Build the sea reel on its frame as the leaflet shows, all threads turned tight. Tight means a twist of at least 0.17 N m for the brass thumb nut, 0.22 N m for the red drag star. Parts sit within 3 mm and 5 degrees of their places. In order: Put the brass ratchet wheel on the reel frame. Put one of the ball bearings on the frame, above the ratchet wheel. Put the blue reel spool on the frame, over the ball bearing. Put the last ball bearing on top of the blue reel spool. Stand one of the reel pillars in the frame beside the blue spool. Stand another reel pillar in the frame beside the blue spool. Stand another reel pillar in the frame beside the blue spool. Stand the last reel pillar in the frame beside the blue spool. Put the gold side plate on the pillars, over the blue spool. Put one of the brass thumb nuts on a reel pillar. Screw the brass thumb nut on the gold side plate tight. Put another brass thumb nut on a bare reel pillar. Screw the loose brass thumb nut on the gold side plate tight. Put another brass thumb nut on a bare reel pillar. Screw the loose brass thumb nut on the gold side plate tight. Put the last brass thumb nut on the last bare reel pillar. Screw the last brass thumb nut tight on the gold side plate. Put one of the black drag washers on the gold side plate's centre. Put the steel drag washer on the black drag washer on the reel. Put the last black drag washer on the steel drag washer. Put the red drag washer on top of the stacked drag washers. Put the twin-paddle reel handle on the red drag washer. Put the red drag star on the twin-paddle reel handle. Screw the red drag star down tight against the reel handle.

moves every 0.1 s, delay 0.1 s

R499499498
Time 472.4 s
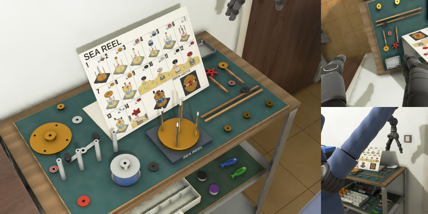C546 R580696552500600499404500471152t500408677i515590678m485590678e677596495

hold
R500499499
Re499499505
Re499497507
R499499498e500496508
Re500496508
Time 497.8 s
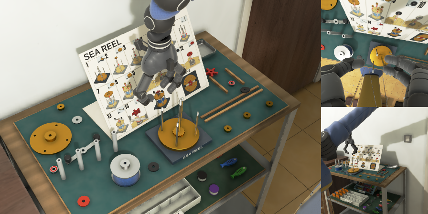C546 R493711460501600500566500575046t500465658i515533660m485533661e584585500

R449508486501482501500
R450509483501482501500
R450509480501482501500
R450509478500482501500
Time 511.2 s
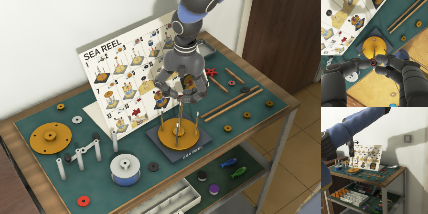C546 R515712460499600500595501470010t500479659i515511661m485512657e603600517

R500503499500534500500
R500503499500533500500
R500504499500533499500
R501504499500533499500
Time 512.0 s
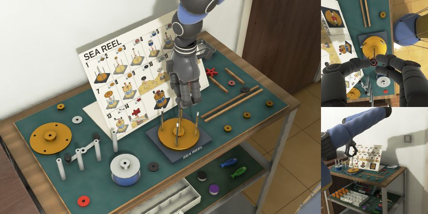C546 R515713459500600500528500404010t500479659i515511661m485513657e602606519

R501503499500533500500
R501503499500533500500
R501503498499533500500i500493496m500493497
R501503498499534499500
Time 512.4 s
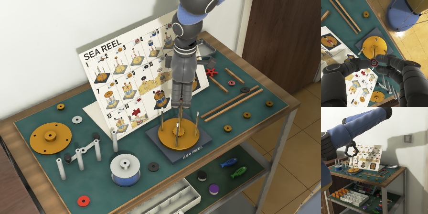C546 R515713459499600500479500402011t500480658i515512661m485514660e602609520

R500503498500533499500
R500504498500533500500
R500504498500533500500
R501503498500532500500
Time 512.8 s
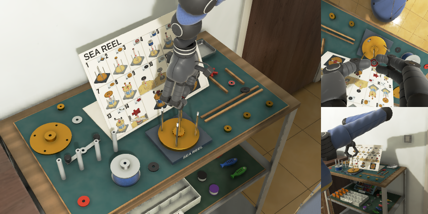C546 R515714459499600500436500424011t500480658i515512661m485515660e601612521

R501503498500521500500
R501503498500508500500
hold
hold
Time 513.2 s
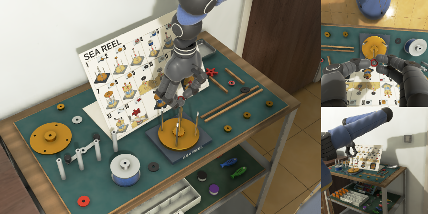C546 R515714459499600500419499442011t500480658i515512661m485515660e601613521

R501505498t500509496i500491495m500491496e501497499
R501508498t500515492i500486491m500486492e501493498
R501514498t500520489i500482489m500482490e500492497
R501521499i500483490m500482491e498491495
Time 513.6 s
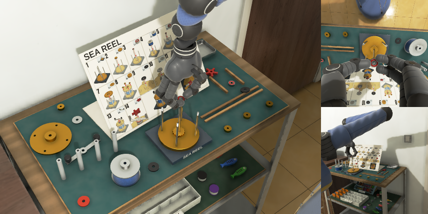C546 R515714459499600500419500442011t500480657i515512660m485514659e601609520

R501528499i500483490e496493495
R501531498e495495496
R501532498e493498496
R500531499e493506500
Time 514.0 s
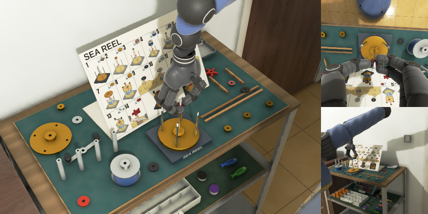C546 R515723459500600500418500442011t500480656i515512661m485515661e599604517

R500530499
R499528498
R499529498
R499526499
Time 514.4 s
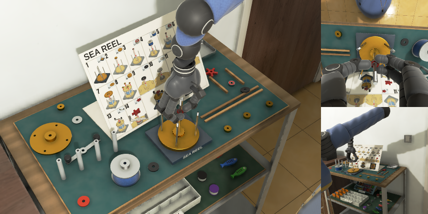C546 R515731459499600501418500442008t500481654i515510658m485513658e597608518

R500521499
R500517498
hold
hold
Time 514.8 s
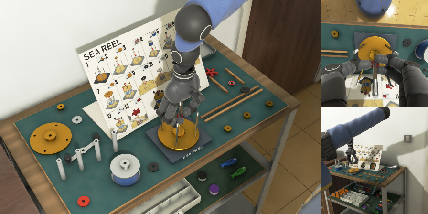C546 R515734459499600501418500442008t500481654i515510658m485513658e596609518

hold
R500508499t500509497i500492496m500492497
R501503499t500500499i500499500m500499500
R501502499t500498500i500501500m500501500
Rt500497500i500502500m500502500
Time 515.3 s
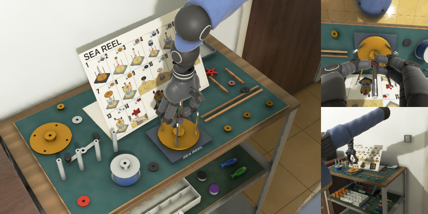C546 R515734459500600500419500442010t500479653i515510658m485513658e597610518

Rt500497500i500504500m500504500
R501500499t500492503i500513501m500511501
R501493499t500489504i500519501m500516502
R500484498t500493504i500517501e505488497
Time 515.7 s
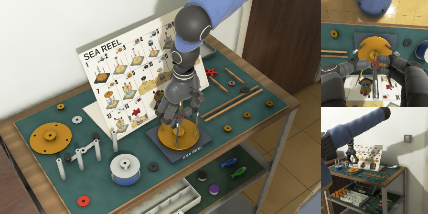C546 R515734459500600500419500442028t500472656i515522659m485523659e597609518

R500471498t500498502i500508501m500506501
R500462498t500501501i500501500
R500459498m500499500e511473492
R499461497i500499500e509462485
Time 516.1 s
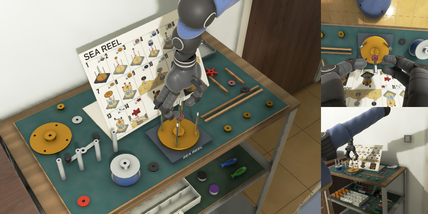C546 R515720459499600500419499442037t500470658i515529660m485529660e601599516

R498468495e507467485
R498477491e502481490
R496490482
R493500472
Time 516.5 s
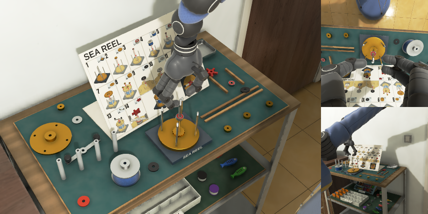C546 R514710455499600500419500442036t500470658i515529660m485529660e602588510

R488511462
R482516459e460509486
R474520461e455511484
R467521467e454515483
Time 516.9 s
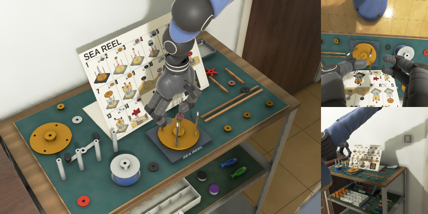C546 R507716440500600500419500442036t500470658i515529660m485529660e585591504

R462521473e455518483
R460522477e458519482
R459521479e459519480
R459522480e461521481
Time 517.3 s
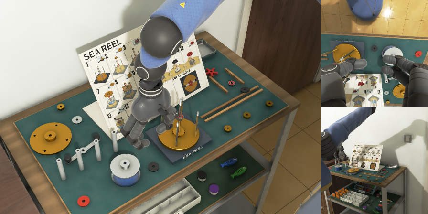C546 R490726430501600500419501442036t500470658i515529660m485529660e565598495

R463521483e467519483
R470521486
R479518491
R487516494
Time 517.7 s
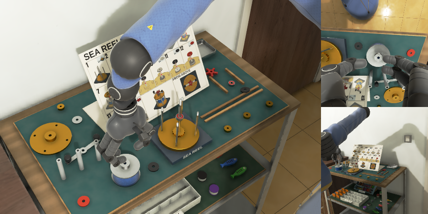C546 R476735424501600500419500442036t500470658i515529660m485529660e552605488

R494511497
R499509497
R500506498
R500503499
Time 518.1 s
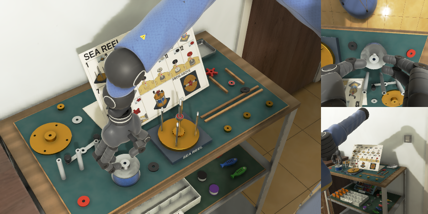C546 R475740423500600500419500442036t500470658i515529660m485529660e550608488

R500501499
hold
hold
hold
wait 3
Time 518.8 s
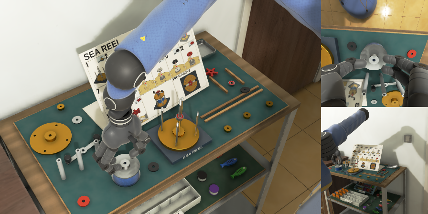C546 R475740423500600500419500442036t500470658i515529660m485529660e550609488

R500500499
R500502499
R500504499
R500505499
R500505499
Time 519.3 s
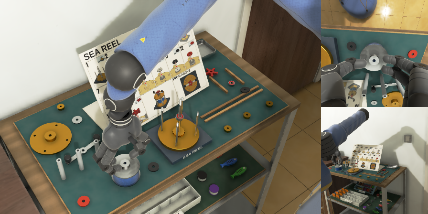C546 R475742424500600500419500442036t500470658i515529660m485529660e550610488

R500505498
R500505498
R500505498e498502499
R500505499e498502499
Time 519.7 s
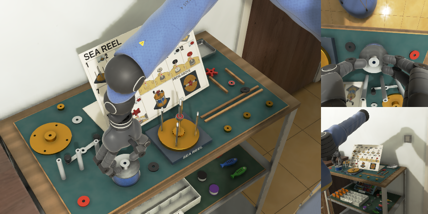C546 R474745423500600500419500442036t500470658i515529660m485529660e549611488

R500503499e498504500
hold
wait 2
Rt500504500i500495500m500496500
hold
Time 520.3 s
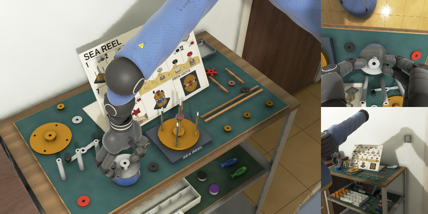C546 R474746424500600500419500442036t500470658i515529660m485529660e548612488

Rt500504500m500496500
Rt500503500i500495500m500496500
Rm500496500
Rt500498500i500496500m500496500
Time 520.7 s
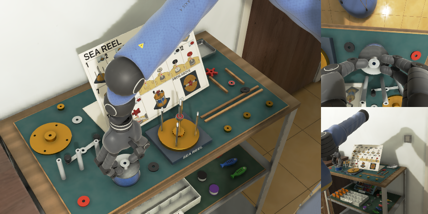C546 R474746424500600500419500442026t500474658i515523660m485524660e548612488

Rt500497500i500495500m500496500
Rm500496500
Ri500496500m500496500
Ri500495500m500496500
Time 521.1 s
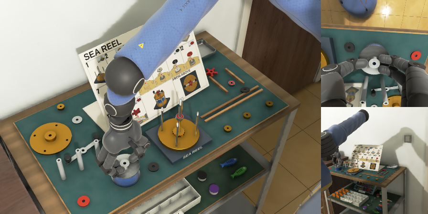C546 R474746424500600500419500442024t500472658i515518660m485519660e548612488

Rm500496500
Ri500501500m500496500
Rt500504500i500500499m500500499
Rt500508498i500497498m500498498
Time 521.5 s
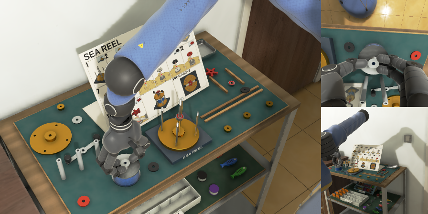C546 R474746423500600500419500442021t500472658i515516660m485515660e548612488

Rt500511496i500494497m500496497
Rt500507497i500495498m500497498
R500495498i500494498m500496499
R500488498t500506497
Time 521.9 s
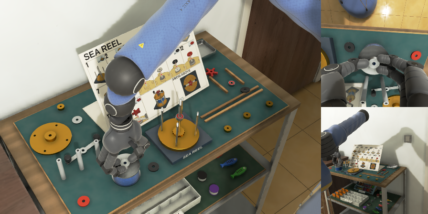C546 R475745424500600500419500442017t500476658i515516659m485515659e549612488

R501476499t500507497i500493496m500495498
R502463501t500507497i500492496m500494497
R506453504500500499500t500508497i500491495e517471501
R510448507t500508496m500493496e522467502
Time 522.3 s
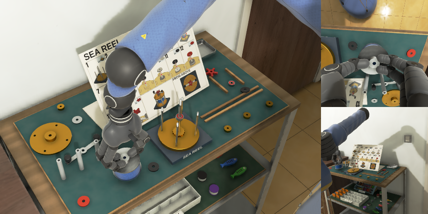C546 R475734424499600500419499442016t500477658i515515660m485515659e554603488

R515449512t500511495i500488494m500491496e528469507
R520452517e533472511
R526457522e537476515
R530463526e540479517
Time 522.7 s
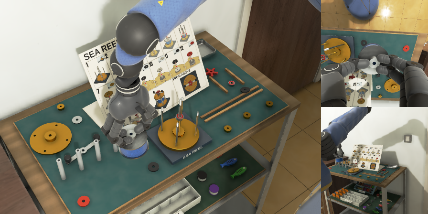C546 R482713430499600500419499442015t500477658i515515661m485514660e568590493

R533468528e543483519
R534473530e545486519
R536476531e547489519
R536477532e548491519
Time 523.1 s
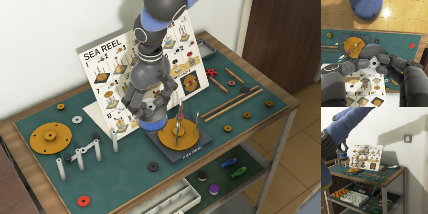C546 R497701443499600500419499442015t500477658i515515661m485514660e589583501

R535480530e544492515
R530484526e540483505
R523491520e532481499
R516498512e520491501
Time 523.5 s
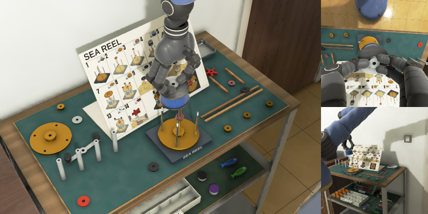C546 R511694456500600500419499442015t500477658i515515661m485514660e606576504

R509504507e510502505
R503507503e502505504
R501506500
R500504498
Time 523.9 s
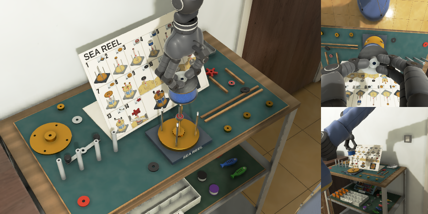C546 R515696459500600500419500442015t500477658i515515661m485514660e608577505

hold
Rt500510496i500487493
hold
hold
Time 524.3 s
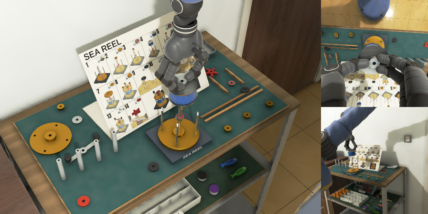C546 R515697459500600500419500442015t500477658i515515661m485514660e608578505

hold
hold
hold
R500500498499501502500
R500502498497501505500
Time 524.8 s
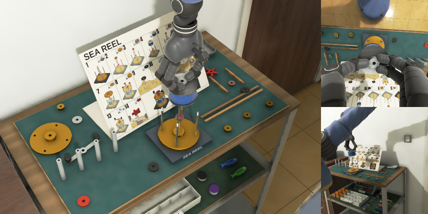C546 R515698459499600499418499442015t500477658i515515661m485514660e609578506

R500503500495500507500
R500502500496499505500
R500502499498500502500
R499502497
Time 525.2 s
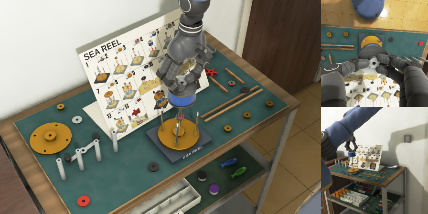C546 R515700459493600494419490442015t500476658i515515661m485514660e615583511

R499503497i500487492m500492496
R500504498
R501504499
R501504499
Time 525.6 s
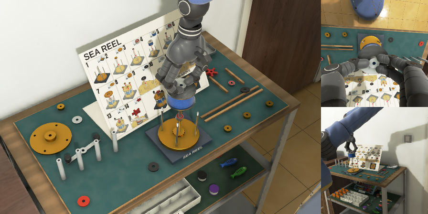C546 R514702459493600494419490443015t500476658i515515661m485514660e614585512

R500504499
R500504498
R500504498
R500503498
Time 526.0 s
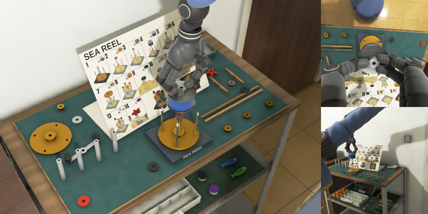C546 R514705459493600494419490443015t500476659i515515661m485514660e613586512

R500503498e500502501
R500504498e499502501
R500504499
R501504499
